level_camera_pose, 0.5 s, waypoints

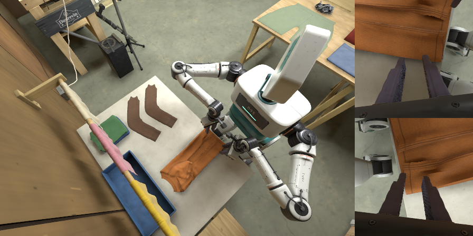R 167 1091 416, 0 99 -10, -92 -4 -39, 31. L 234 1076 285, -28 95 15, 49 0 87, 33. Base. Camera 1152, -3 91 42, 100 4 0
R542773354500599490408496461031 L559769321472595515549500587033 B500500500

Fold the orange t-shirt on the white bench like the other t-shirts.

R541776358499599486424490435031 L562775335478597507573511568033
